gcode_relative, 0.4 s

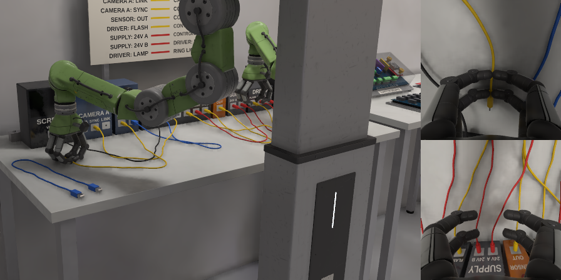R 503 -326 74, 0 0 -100, 6 100 0, 40, tips 19 -28 130, 18 28 131, -18 28 130, -18 -28 131. L 478 401 -2, 0 0 -100, -24 97 0, 0, tips 19 9 131, 18 -5 131, -18 -8 130, -18 9 130. Base. Camera -959 972 551, 76 -57 -30, -60 -80 2

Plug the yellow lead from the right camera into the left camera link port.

T1 G91 G1 X0.0 Y0.0 Z0.0 A0.0 B0.0 C0.0 S39.7
T2 G91 G1 X-0.5 Y0.0 Z17.6
T2 M100 (thumb) -0.1 3.4 2.6
T2 M100 (index) 0.0 -5.8 4.5
T2 M100 (middle) 0.0 -6.2 3.8
T2 M100 (ring) 0.0 5.7 3.8
